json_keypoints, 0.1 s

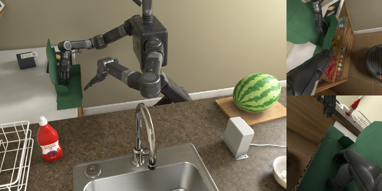R 541 -56 857, 1 0 -100, 18 98 0, 61, tips 14 8 124, 21 86 125, 3 83 125, -12 85 122, -27 87 109. L 341 228 914, -14 14 -98, -68 70 20, 30, tips 56 -104 75, 27 -143 97, 4 -154 101, -18 -145 97, -40 -123 85. Base. Camera 397 1416 1740, -20 -78 -59, -97 24 2
{"right": {"points": [539.7, -55.2, 976.7, 533.6, -95.3, 856.8, 548.2, -15.8, 856.7], "thumb": [13.9, 8.4, 124.0], "index": [21.4, 85.6, 124.7], "middle": [3.5, 82.8, 124.6], "ring": [-12.3, 85.0, 121.7], "little": [-27.0, 86.5, 109.5]}, "left": {"points": [358.1, 210.8, 1031.7, 324.2, 245.5, 919.1, 358.3, 210.5, 909.1], "thumb": [55.8, -103.6, 74.5], "index": [26.6, -143.3, 96.6], "middle": [4.1, -153.6, 101.4], "ring": [-17.6, -145.3, 97.0], "little": [-39.7, -122.9, 85.1]}, "base": [0.0, 0.0, 0.000]}

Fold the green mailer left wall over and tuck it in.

{"right": {"points": [538.8, -55.8, 962.1, 531.1, -97.5, 843.1, 545.3, -20.1, 841.2], "thumb": [15.0, 9.5, 124.3], "index": [21.4, 83.4, 125.0], "middle": [3.7, 82.8, 125.6], "ring": [-12.2, 85.2, 121.5], "little": [-27.6, 86.3, 109.5]}, "left": {"points": [360.9, 190.6, 1019.1, 326.7, 225.5, 906.7, 361.1, 190.2, 896.5], "thumb": [56.4, -103.5, 74.5], "index": [27.3, -143.4, 97.2], "middle": [4.7, -153.8, 100.8], "ring": [-18.0, -144.7, 97.4], "little": [-40.0, -123.0, 85.1]}, "base": [-0.2, 0.0, 0.000]}
